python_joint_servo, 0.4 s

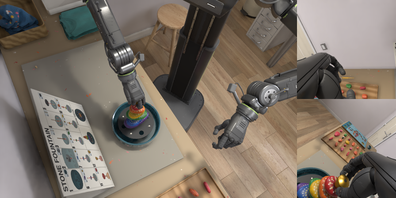R joints 95 22 -124 90 95 -21 1, 527 5 270, 0 0 -100, 43 90 0, 19, tips 13 23 104, 21 55 105, 5 55 105, -8 34 49, -18 33 44. L joints 44 78 -57 118 29 -36 85, 549 304 379, 40 -34 -85, -91 -25 -33, 20, tips 13 -16 91, 14 -62 91, 5 -37 62, -9 -34 56, -18 -33 50. Torso joints 926. Base. Camera 884 227 1068, -43 -21 -88, -55 83 7
right.servo_j([1.664, 0.388, -2.158, 1.578, 1.654, -0.375, 0.022])
right.gripper.move(0.019)
right.move_thumb(0.013, 0.023, 0.104)
right.move_index(0.021, 0.055, 0.105)
right.move_middle(0.005, 0.055, 0.105)
right.move_ring(-0.008, 0.034, 0.049)
right.move_little(-0.018, 0.033, 0.044)
left.servo_j([0.767, 1.361, -0.988, 2.059, 0.503, -0.633, 1.482])
left.gripper.move(0.020)
left.move_thumb(0.013, -0.016, 0.091)
left.move_index(0.014, -0.062, 0.091)
left.move_middle(0.005, -0.037, 0.062)
left.move_ring(-0.009, -0.034, 0.056)
left.move_little(-0.018, -0.033, 0.050)
torso.move(0.926)
base.move(0.000, 0.000, 0.000)

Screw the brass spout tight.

right.servo_j([1.539, 0.402, -1.982, 1.770, 0.739, -0.890, 1.383])
right.gripper.move(0.004)
right.move_thumb(0.016, 0.042, 0.098)
right.move_index(0.019, 0.045, 0.102)
right.move_middle(0.005, 0.047, 0.102)
right.move_ring(-0.008, 0.035, 0.047)
right.move_little(-0.018, 0.035, 0.042)
left.servo_j([0.765, 1.364, -0.988, 2.064, 0.498, -0.633, 1.488])
left.move_thumb(0.014, -0.016, 0.091)
left.move_index(0.014, -0.061, 0.091)
